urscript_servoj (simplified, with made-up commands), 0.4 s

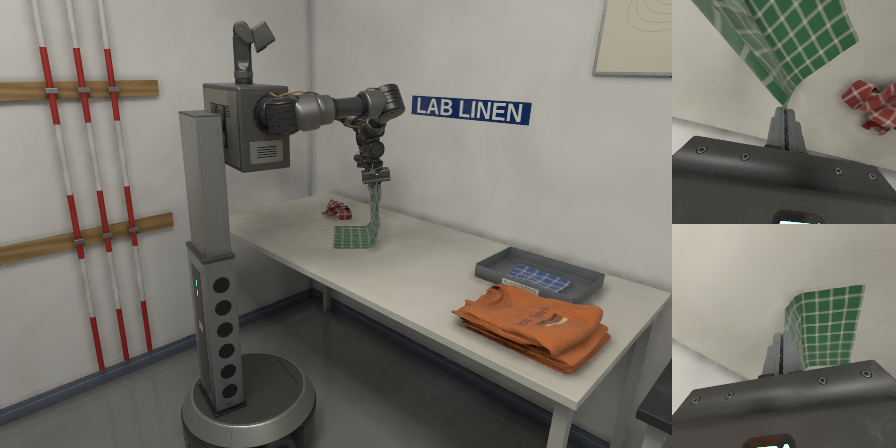R joints 97 10 -122 91 -59 -2 110, 563 -115 224, 15 -3 -99, -86 49 -14, 2. L joints 89 1 -120 42 -58 22 146, 694 113 225, 10 -12 -99, -12 98 -13, 2. Torso joints 904. Base. Camera -576 -1574 736, 51 80 -32, 84 -54 1
right: servoj([1.6979, 0.1687, -2.1283, 1.5844, -1.0362, -0.0326, 1.9260])
right: rq_move(251)
left: servoj([1.5606, 0.0141, -2.1001, 0.7281, -1.0204, 0.3880, 2.5543])
left: rq_move(250)
set_torso([0.904])
set_base([0.000, 0.000, 0.0000])

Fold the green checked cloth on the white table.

right: servoj([1.6529, 0.1576, -2.1760, 1.4937, -0.9856, -0.0597, 1.8620])
right: rq_move(255)
left: servoj([1.4609, -0.1370, -2.2752, 0.3886, -0.9331, 0.5900, 2.5539])
left: rq_move(255)
set_base([0.000, 0.000, -0.0005])
